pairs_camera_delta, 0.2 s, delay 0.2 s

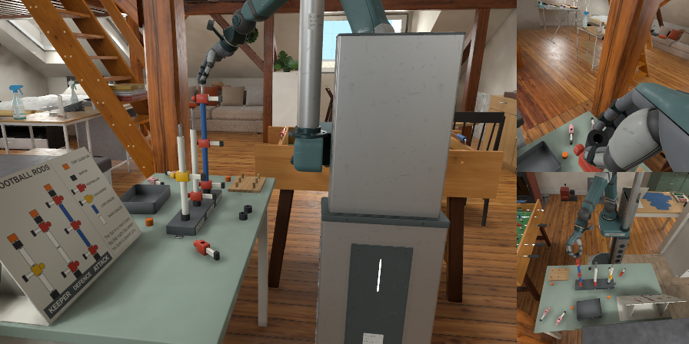R -189 -318 1291, -48 87 10, -31 -27 91, 20, tips 15 29 124, 21 64 125, 4 64 125. Base. Camera 504, 0 -96 -28

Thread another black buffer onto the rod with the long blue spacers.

position x=+0 y=+9 z=+2 rotation rx=-0.1 ry=-0.2 rz=+0.0 grip=-15 thumb thumb_x=+0 thumb_y=+11 thumb_z=-3 index index_x=+0 index_y=-6 index_z=-2 middle middle_x=+0 middle_y=-5 middle_z=-2 | base forward=+0 left=+0 turn_left=+0.0
